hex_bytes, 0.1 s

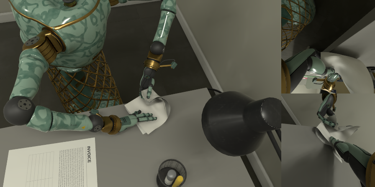R -22 782 351, 22 98 0, 89 -20 40, 25, tips 47 87 62, 23 121 81, 4 129 86. L 27 716 452, -1 -5 -100, 53 -85 4, 0, tips 12 -29 106, 18 -40 105, 3 -40 106. Camera 1505, 0 84 55, 100 0 0

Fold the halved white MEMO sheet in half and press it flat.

800800800800800800E188008008008008008008008008008057D58118F98448D3FFF800800800800800800800800800
